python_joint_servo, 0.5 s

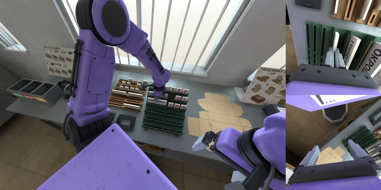R joints 128 40 96 131 95 114 -124, 258 -75 381, 0 0 -100, 0 100 0, 94. L joints 150 10 5 117 -9 -41 -34, 449 248 165, 0 0 -100, 86 51 0, 7. Torso joints 783. Base. Head 43 51. Camera 106 52 694, 46 43 -78, 68 -73 0
right.servo_j([2.240, 0.695, 1.680, 2.279, 1.658, 1.989, -2.163])
right.gripper.move(0.094)
left.servo_j([2.618, 0.175, 0.082, 2.037, -0.153, -0.714, -0.593])
left.gripper.move(0.007)
torso.move(0.783)
base.move(0.000, 0.000, 0.000)
head.move(0.753, 0.892)

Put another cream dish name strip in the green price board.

right.servo_j([2.241, 0.696, 1.680, 2.280, 1.658, 1.989, -2.163])
left.servo_j([2.583, 0.169, 0.078, 2.038, -0.169, -0.671, -0.600])
left.gripper.move(0.000)
